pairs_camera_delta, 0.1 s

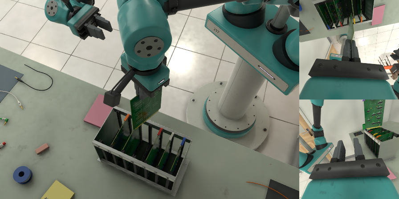R -138 -211 864, 81 43 -40, -57 74 -35, 26. L -10 -21 653, -1 52 86, -67 -64 38, 1. Camera 922, 0 -51 -86

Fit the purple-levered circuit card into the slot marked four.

R: position x=+0 y=+0 z=+0 rotation rx=-0.1 ry=+0.0 rz=-0.1 | L: position x=-3 y=+24 z=-1 rotation rx=-1.2 ry=-8.8 rz=-12.2 grip=-1
